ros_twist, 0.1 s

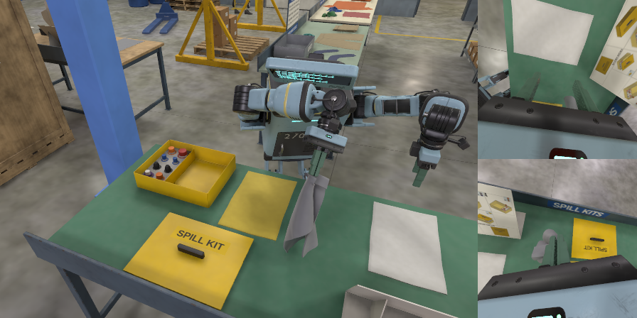R 628 -117 429, 54 -35 -77, -14 -93 33, 2. L 585 234 358, -1 0 -100, 90 -44 -1, 64. Base. Camera 1323 -366 996, -81 4 -59, 5 100 -1

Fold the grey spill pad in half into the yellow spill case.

right_twist: {linear: {x: 0.044, y: -0.028, z: -0.004}, angular: {x: -0.43, y: 0.12, z: 0.57}}
right_gripper: {position: 0.001}
left_twist: {linear: {x: 0.000, y: 0.000, z: 0.000}, angular: {x: 0.00, y: 0.00, z: 0.00}}
left_gripper: {position: 0.063}
cmd_vel: {linear: {x: 0.000, y: 0.000}, angular: {z: 0.00}}
